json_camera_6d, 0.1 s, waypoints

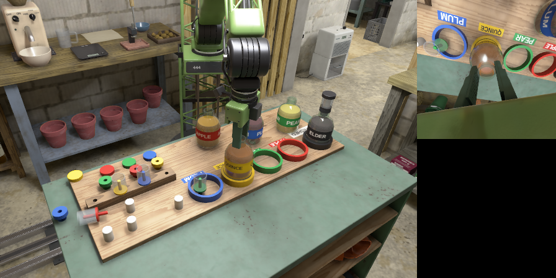R 84 11 866, -1 81 58, 48 -51 71, 32. Base. Camera 638, 2 -82 -58
{"arm": {"position": [0.084, 0.011, 0.866], "rotation": [-0.875, -0.292, 0.386, 0.484, -0.506, 0.714], "gripper": 0.032}, "base": [0.000, 0.000, 0.000]}

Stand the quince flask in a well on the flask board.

{"arm": {"position": [0.084, 0.016, 0.869], "rotation": [-0.873, -0.293, 0.389, 0.487, -0.506, 0.712], "gripper": 0.000}, "base": [0.000, 0.000, 0.000]}
